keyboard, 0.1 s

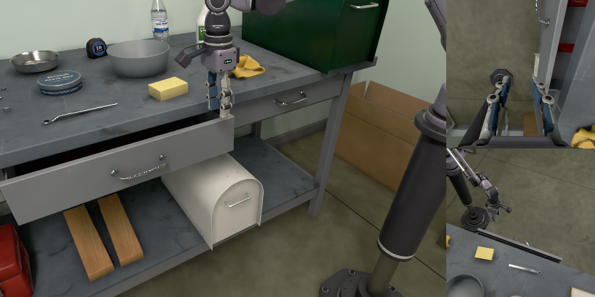R -8 344 692, 1 100 -1, -53 1 85, 41. Camera 547, 0 56 83, 100 -1 0

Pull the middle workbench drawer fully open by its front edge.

> a15 f3 w12
